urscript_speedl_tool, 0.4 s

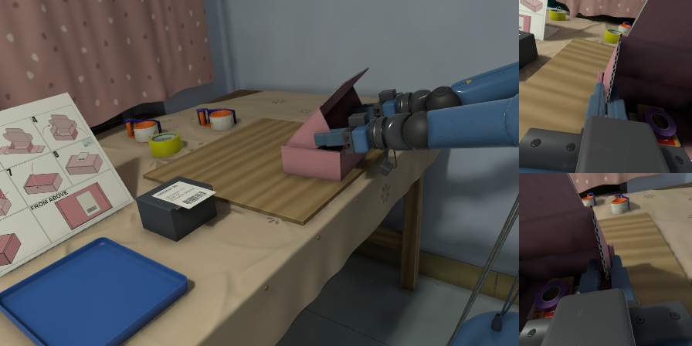R 219 324 1058, -83 17 53, 53 0 85, 18. L 108 323 882, -84 17 52, 53 0 85, 6. Base. Camera 434, -4 41 91, 99 11 0

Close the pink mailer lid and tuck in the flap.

speedl(in_tool([0.023, -0.042, -0.205, 0.19, -0.18, -0.38]), a=5) # right
rq_move(85) # right
speedl(in_tool([0.000, 0.000, 0.000, 0.00, 0.00, 0.00]), a=5) # left
rq_move(254) # left
set_base([0.000, 0.000, 0.000])
